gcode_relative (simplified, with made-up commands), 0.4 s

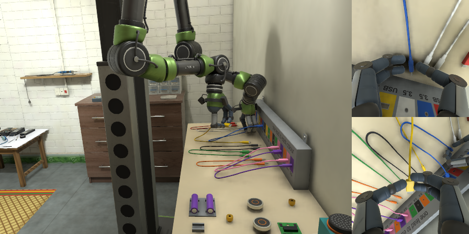R 291 -45 896, 29 28 -92, 44 81 38, 8, tips 0 -15 128, 12 8 130, -12 12 130. L 384 153 804, 1 -2 -100, -36 93 -2, 19, tips 0 18 129, 12 -17 131, -12 -17 130. Base. Camera 321 -1067 1225, -21 94 -27, 98 20 -5

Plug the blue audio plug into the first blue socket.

T1 G91 G1 X0.0 Y0.0 Z0.0 A0.0 B0.0 C0.0 S0.0
T2 G91 G1 X-0.8 Y0.4 Z-2.4 A0.0 B0.0 C0.0 S18.4
